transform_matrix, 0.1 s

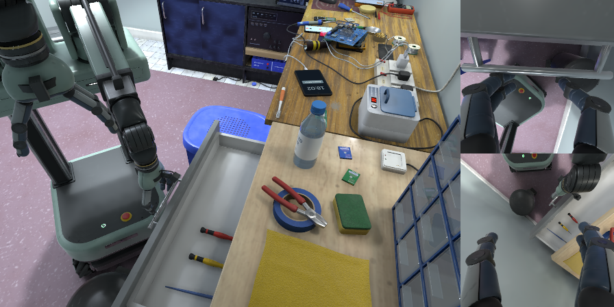R 574 56 1050, 0 0 -100, 0 100 0, 126, tips 0 -75 146, 12 74 147, -12 74 147. L 491 181 675, 2 2 -100, 71 -70 0, 70, tips 0 44 146, 12 -43 147, -12 -43 146. Camera 1044 130 1402, -62 32 -72, 46 89 0
right matrix: -1.000 0.000 0.001 0.574 0.000 1.000 0.000 0.056 -0.001 0.000 -1.000 1.050; gripper: 0.126; thumb: 0.000 -0.075 0.146; index: 0.012 0.074 0.147; middle: -0.012 0.074 0.147
left matrix: 0.703 0.711 0.023 0.491 0.711 -0.703 0.025 0.181 0.034 -0.001 -0.999 0.675; gripper: 0.070; thumb: 0.000 0.044 0.146; index: 0.012 -0.043 0.147; middle: -0.012 -0.043 0.146

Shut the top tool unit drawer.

right matrix: -1.000 0.000 0.000 0.575 0.000 1.000 -0.001 0.056 0.000 -0.001 -1.000 1.050
left matrix: 0.700 0.705 0.111 0.525 0.697 -0.709 0.107 0.216 0.154 0.002 -0.988 0.672
